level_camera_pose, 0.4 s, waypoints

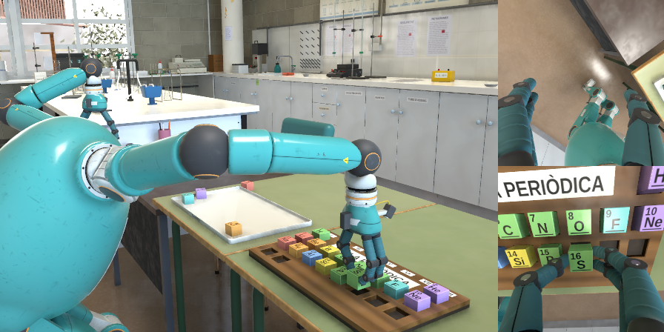R 211 433 888, 1 100 1, 48 0 -88, 29, tips 0 -24 145, 12 23 146, -12 23 146. L -549 273 1696, -1 100 0, 97 1 -25, 126, tips 0 75 145, 12 -74 147, -12 -74 147. Base. Camera 1251, -1 23 97, 100 2 0
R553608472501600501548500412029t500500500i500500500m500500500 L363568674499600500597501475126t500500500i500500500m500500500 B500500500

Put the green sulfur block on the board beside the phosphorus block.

R553610472501600501548500412014t500512496i500490498m500491498
